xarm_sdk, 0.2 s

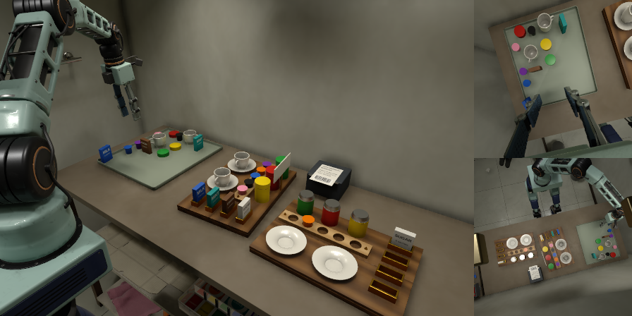R 550 410 1008, 12 0 -99, -1 -100 0, 58. Base. Camera -110 -559 1424, 71 52 -49, 58 -81 -1
arm.set_servo_cartesian([550.5, 410.1, 1008.5, -180.0, -6.8, -0.7])
arm.set_gripper_position(356)
base.move(0.0, 0.0, 0.0)

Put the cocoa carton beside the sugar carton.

arm.set_servo_cartesian([582.6, 433.7, 1008.1, -180.2, -15.9, -0.6])
base.move(-0.1, 0.0, 0.0)
